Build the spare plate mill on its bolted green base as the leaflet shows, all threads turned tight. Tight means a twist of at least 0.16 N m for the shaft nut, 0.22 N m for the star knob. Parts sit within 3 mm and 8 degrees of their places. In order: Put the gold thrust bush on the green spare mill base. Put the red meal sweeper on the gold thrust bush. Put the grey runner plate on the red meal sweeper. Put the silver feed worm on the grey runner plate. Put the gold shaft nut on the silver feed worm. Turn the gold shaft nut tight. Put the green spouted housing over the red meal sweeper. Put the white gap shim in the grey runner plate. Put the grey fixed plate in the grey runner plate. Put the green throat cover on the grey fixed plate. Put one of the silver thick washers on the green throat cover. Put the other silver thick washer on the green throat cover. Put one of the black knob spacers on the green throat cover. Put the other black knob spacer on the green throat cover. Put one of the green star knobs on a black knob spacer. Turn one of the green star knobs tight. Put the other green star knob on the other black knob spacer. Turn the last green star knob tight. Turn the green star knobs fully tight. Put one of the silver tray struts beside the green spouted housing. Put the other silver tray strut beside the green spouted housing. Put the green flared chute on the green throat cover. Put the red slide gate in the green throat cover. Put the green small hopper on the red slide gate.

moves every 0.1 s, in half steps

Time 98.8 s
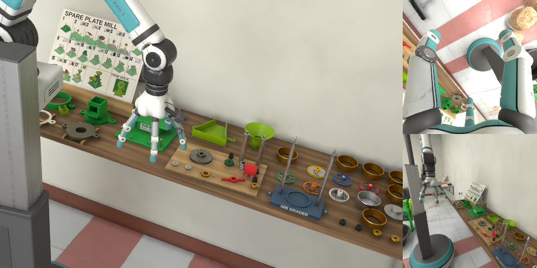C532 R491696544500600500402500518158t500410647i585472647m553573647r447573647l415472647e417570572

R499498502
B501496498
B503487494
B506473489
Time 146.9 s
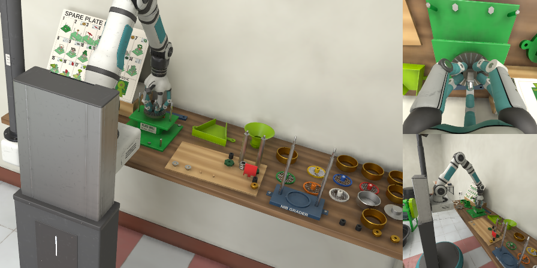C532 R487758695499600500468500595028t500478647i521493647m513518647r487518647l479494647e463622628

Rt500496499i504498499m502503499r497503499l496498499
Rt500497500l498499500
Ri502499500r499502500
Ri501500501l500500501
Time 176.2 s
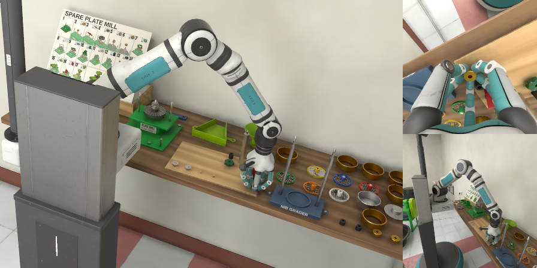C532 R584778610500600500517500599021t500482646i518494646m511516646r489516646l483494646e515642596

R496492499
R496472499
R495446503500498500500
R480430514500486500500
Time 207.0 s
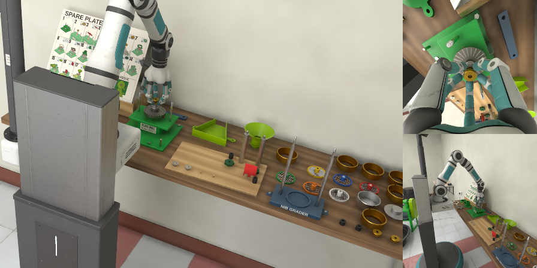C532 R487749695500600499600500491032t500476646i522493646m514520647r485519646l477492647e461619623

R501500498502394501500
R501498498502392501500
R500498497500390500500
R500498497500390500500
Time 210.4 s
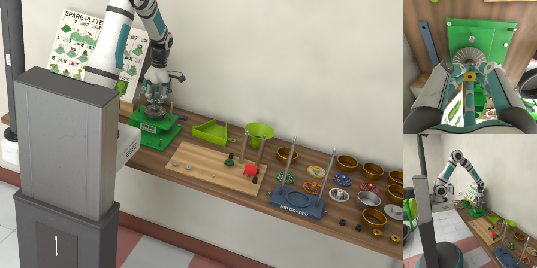C532 R487749695500600499403500476020t500482646i516494646m512514646r489515646l482495646e461619623

R500496497500586500500m481479481r517478482l529507481
R500496497500586500500
R500496497500584500500m480480481r515477482l529505480
R500496497500584500500
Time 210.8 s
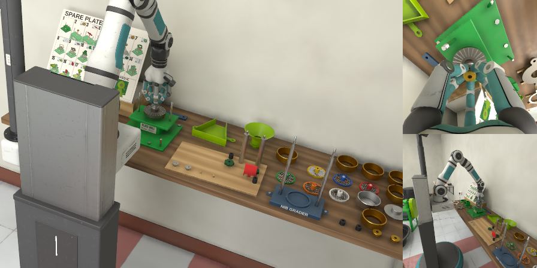C532 R487749695500600499407501538020t500482646i516493646m512513646r490516646l482496646e461619623

R501496498500586500500i473511480m479480481l530504480
R501496498500586500500
R501496498500584500500
R501496498500584500500
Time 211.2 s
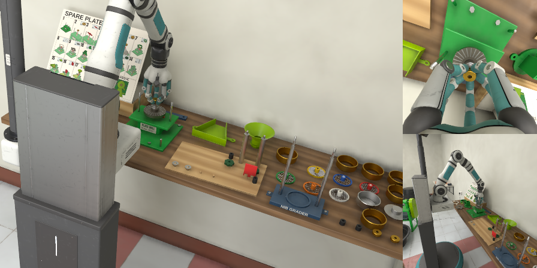C532 R487749695500600499447501585020t500482646i516494646m511514646r489515646l482495647e461619623

R501496498500586500500
R501496498500586500500
R501496498500586500500
R501496498500586500500
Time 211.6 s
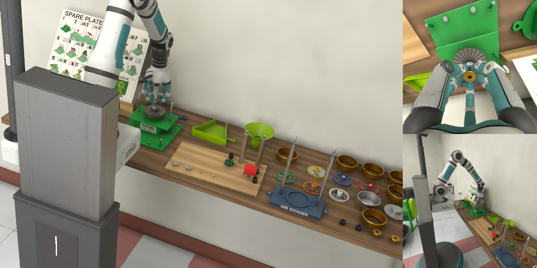C532 R487749695500600499507501600020t500482646i516493646m512513646r490516646l482495647e461619623

R500494497501584498500i473512479m478481481l530503480
R500494497501584498500i474514479r513476482l531500480
R501496498500582500500i475516480m475484481r511475482l532497480
R501494498500564500500
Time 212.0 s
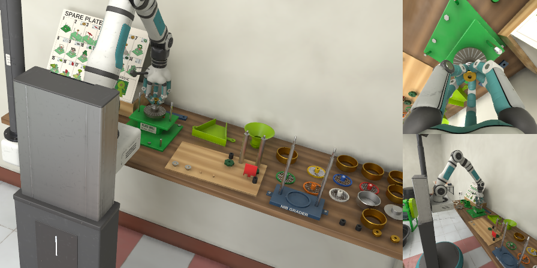C532 R486749695500600499563501578020t500482646i514490646m513513646r494518645l483494646e461619623

R501494498500544500500i477519481m475483481r507472483l530502480
R503494497500532500500t500518489i479520482r506471482l527510481
R508496494500530500500i483519484m479481481r507469481l515522487
R509496492500528500500i482514485m480482482r507468480l518522484
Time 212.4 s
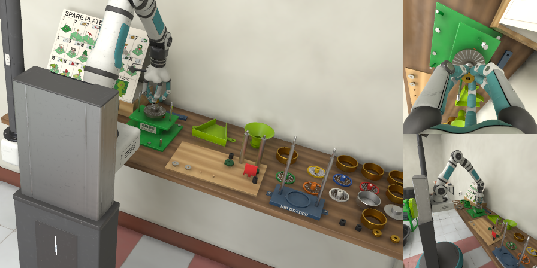C532 R485749696500600499581501558019t500485645i512497644m509512645r493520646l491484644e461619623

R509496492500528500500t500517489i482511486m480483483
R503498497500494500500i483511486r505466479l520520482
Ri478505484m485480482r512473481l520521482
Ri481502486l517522484
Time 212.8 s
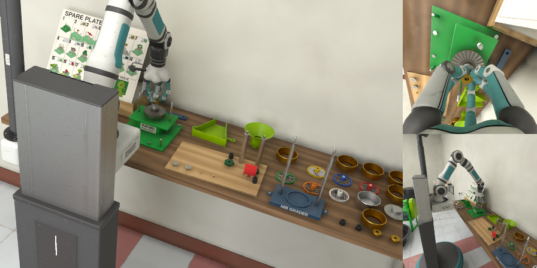C532 R485749696500600500583501556016t500486644i510501642m506511644r491519646l492484643e461619623

Ri482502487m489481484r515474481
hold
R506498490500504500500m487484486r512473481
R506498490500528500500i481503486m487483485
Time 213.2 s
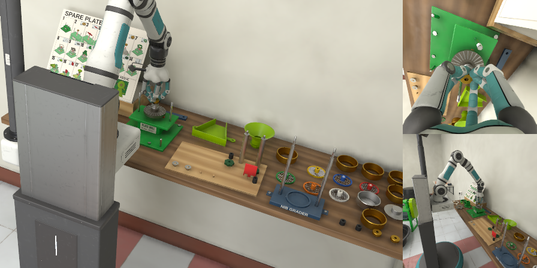C532 R485749697500600500584500554012t500486644i509500642m507509643r499517643l492484643e461619623

R508496488499552502500r505476485
R508498488497564500500l518520484
R509498487498560499500t500513491l519520484
R507498485498536499500t500513492m486484485r502477487l520520484
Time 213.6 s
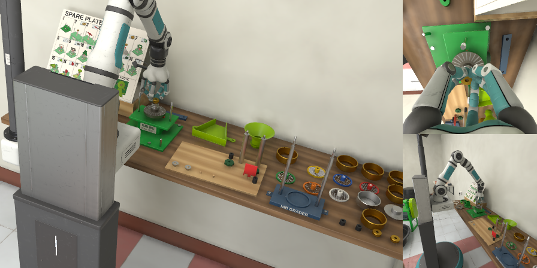C532 R485749697499600500599500516008t500489643i506496641m508506642r504515641l492487642e461619623

R507496482
Rr501478488l518518485
Ri484508487l519518484
Rt500514491
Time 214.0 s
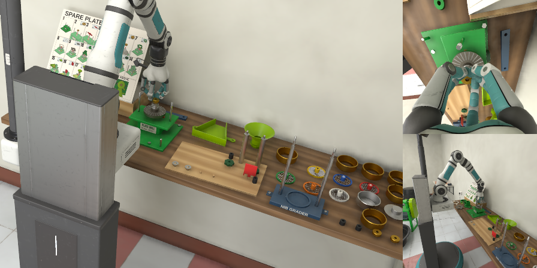C532 R485748697500600501599500510008t500489643i506495641m510504642r505513640l492487643e460619623

hold
Rt500508495i491506494m490492493r501486493l514511490
R506502484t500501500i502501501m497501500r495496501l500507499
R506502484497490500500t500495502i508499504m501507503r491503504l493504502
R506504484497452500500t500493501i511499503m503509502r489505504l491503502
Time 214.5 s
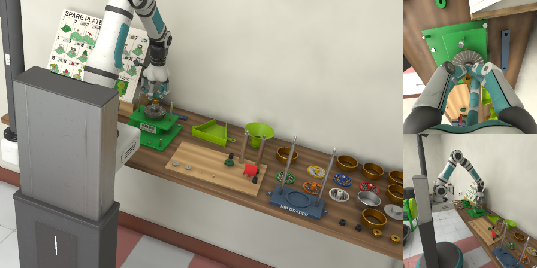C532 R485747696500600501599500516015t500484646i510494643m514507644r505515641l490485644e460618622

R506506487497414500500t500494501i510499503m502508502r488506505l490504503
R503508490497398500500t500495500m501506501l494505501
R501508493499394502500t500495500i506499501m500506501r487506505l495505500
R500504497500394500500t500496500i505499501m499506501r490504503l495504500
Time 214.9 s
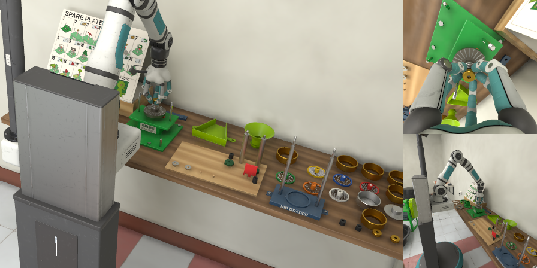C532 R486749695500600500562500578028t500477646i519493645m515515646r492521645l480489646e461619623

R500498497500394500500t500502501i500501501m497502501r491498502l498505500
R500496497500396500500i497501501m496499501r494498501l499503500
R500496497500406500500l500502500
R501498498500442500500t500501500i495502500m497496500
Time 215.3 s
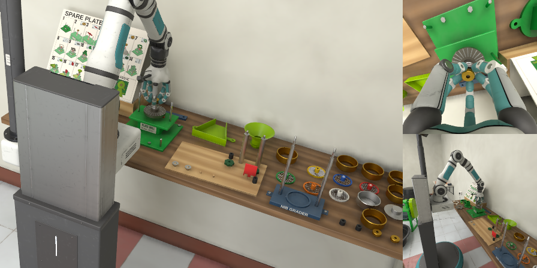C532 R486748695500600500497500600028t500479647i518494647m511516647r485520647l477492647e461619623

R501500498i495502500m497495500
Ri495502500m497495500
R501498498i500500499m498497500
Rt500510495i488504493m493491493r507490495l512504494
R501498498t500518491i478507485m487482485r514481488l523507487
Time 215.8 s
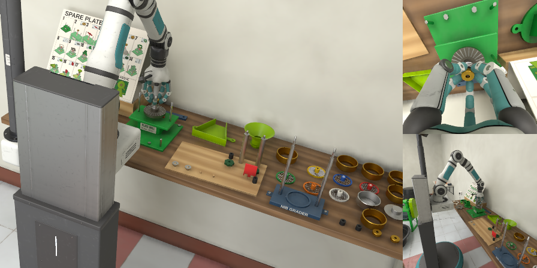C532 R486749695500600499493501600024t500479647i516495647m509512647r486519646l477493647e461619623

Rt500523486i471509479m483477478r517477482l529509481
Rt500522487i472507480r514481485
R501496498501508498500i473506481m483479480l528507482
R504494495501536498500
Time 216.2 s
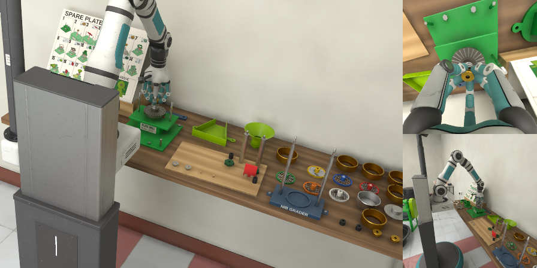C532 R486749695501600499499501600019t500480646i514497646m510510646r490515644l478495646e460619623

R508494494503566500500i473505481m482480481l528506482
R508494494502580501500r511481486l529503482
R508494494500582500500
R507494495500584500500t500519488i475511481m479482480r506477486l530500482
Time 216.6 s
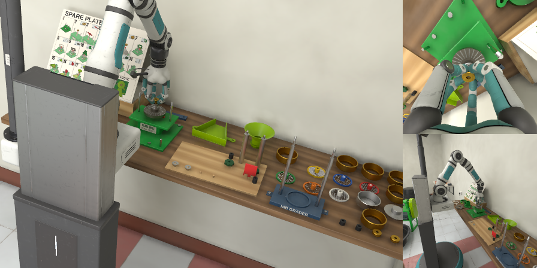C532 R486749695500600500552500585018t500482646i512491646m513507645r497518643l479499645e461619623

R505494494501584498500i476514481m476484481r503476487l530498483
R505494494501584498500i478517481m475487482r499475487l530493483
R507494492500578500500i480520482m475490483r497474487l532488482
R508492491500560500500i483522483m474493484r494473487l533484482
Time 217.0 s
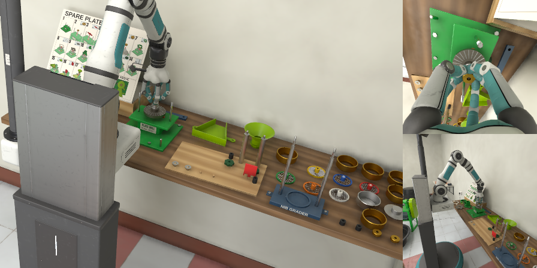C532 R485749696500600500590500544014t500486644i508492643m511502642r502519642l487486643e461619623

R509492492500540500500i480515483m479487484r500477488l526508483
R512494484498532499500t500514491l513520489
R511496481500530500500
R513496482499528502500r499481491
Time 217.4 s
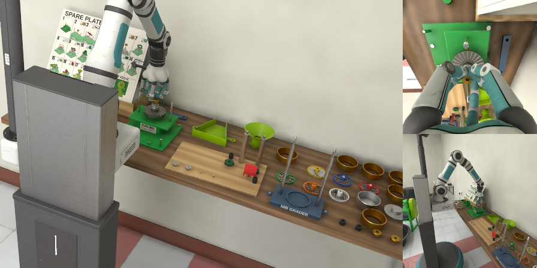C532 R485748697500600501597499522008t500487643i506494642m509501641r505514638l490486641e460618622

R513498482497532500500
R513498482497552500500i481510485l515518488
R511500481497572500500t500493503i508502504m497509505r484501508l493508505
R510500479497582500500t500494503m496507505r485499508l493508505
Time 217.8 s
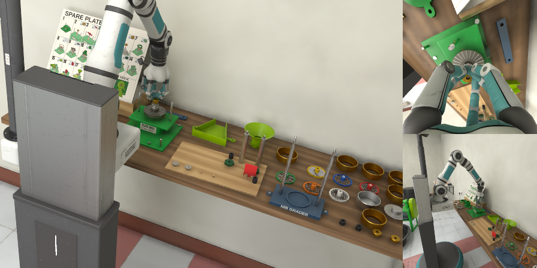C532 R486747697501600501598500481013t500484645i509493644m511501643r505515640l489486644e460618622

R507504480497584500500m498511505l495509505
R503510484496582502500m497509502r488496505l499510502
R499512489496582502500t500504498i496504497m491499497r492493500l502512498
R498514490497584500500t500507497i492503496m490492494r493492499l505512495
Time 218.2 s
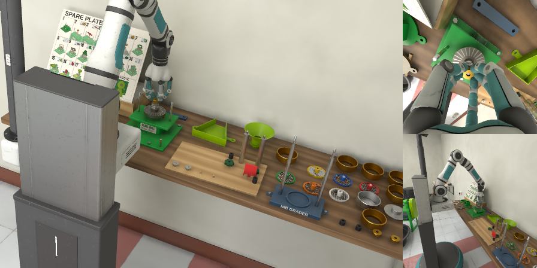C532 R487747695500600500570500429018t500481646i514495646m512509647r500517644l483487648e461618622

R498512490499576502500i490503495m489490494r496491498l509511493
R496510489499546502500t500506497i491504495m489491493r495490498l514508492
Rt500506497i492506495m487492493r494489498l518505491
Rt500507496i491508494m486492492r494488497l520504489
